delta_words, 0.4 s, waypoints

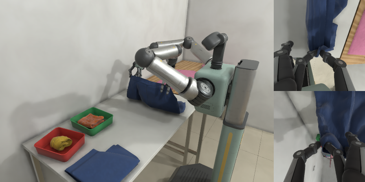R -47 526 1468, -53 77 -36, 75 22 -62, 0, tips 0 -4 143, 23 77 145, 0 8 149, -23 82 143. L 229 525 1272, 3 94 34, 45 -32 84, 0, tips 0 9 146, 23 -78 145, 0 -8 149, -23 -86 142. Base. Camera 764, 0 41 91, 100 0 0

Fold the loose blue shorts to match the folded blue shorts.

R left 30 down 42 near 35 tipnear 1 cw 1 tipright 2t500521487i500500500m500459471r500496502 L left 23 down 44 near 39 tipnear 6 ccw 11 tipright 4t500473484i500499500m500541471r500497499 B500500500
